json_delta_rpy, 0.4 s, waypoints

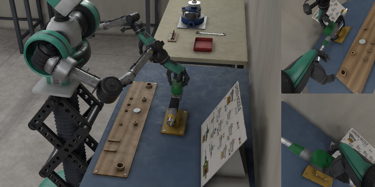R 526 95 985, 3 0 -100, 100 1 3, 45, tips 14 17 124, 24 77 125, 6 77 125, -10 43 56, -22 42 51. L 332 316 1003, -1 3 -100, -88 48 2, 52, tips 15 -13 124, 24 -81 125, 6 -81 125, -10 -40 66, -21 -39 60. Base. Camera 731 -1568 1969, -19 83 -53, 98 21 -3

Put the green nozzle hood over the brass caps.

{"right": {"position": {"x": -0.3, "y": -0.9, "z": -19.0}, "rotation": {"roll": -0.2, "pitch": 0.3, "yaw": 0.0}, "grip": 0.32, "thumb": {"thumb_x": 4.1, "thumb_y": 42.1, "thumb_z": -14.9}, "index": {"index_x": -1.8, "index_y": -22.4, "index_z": -5.7}, "middle": {"middle_x": -0.6, "middle_y": -21.7, "middle_z": -6.9}, "ring": {"ring_x": -0.2, "ring_y": -0.5, "ring_z": -0.4}, "little": {"little_x": 0.4, "little_y": 0.0, "little_z": 0.1}}, "left": {"position": {"x": 1.3, "y": 1.2, "z": -0.4}, "rotation": {"roll": 0.0, "pitch": 0.1, "yaw": 0.0}, "thumb": {"thumb_x": -0.1, "thumb_y": -0.2, "thumb_z": 0.0}, "index": {"index_x": 0.0, "index_y": 0.2, "index_z": 0.0}, "middle": {"middle_x": 0.0, "middle_y": 0.1, "middle_z": 0.0}, "ring": {"ring_x": 0.0, "ring_y": -0.1, "ring_z": 0.0}, "little": {"little_x": 0.2, "little_y": 0.1, "little_z": 0.0}}, "base": {"forward": -0.1, "left": 0.0, "turn_left": 0.0}}
